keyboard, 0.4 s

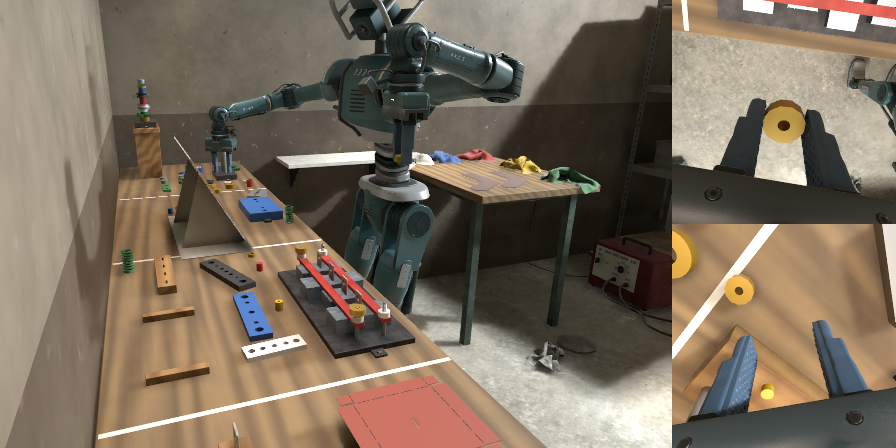R -431 392 1932, 1 100 0, 97 -1 -24, 44. L 129 169 977, 1 100 -1, -26 1 96, 29. Base. Camera 1344, 0 30 95, 100 -1 0

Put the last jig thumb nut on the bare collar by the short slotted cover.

R> a24 f43 w32 e3 L> x29
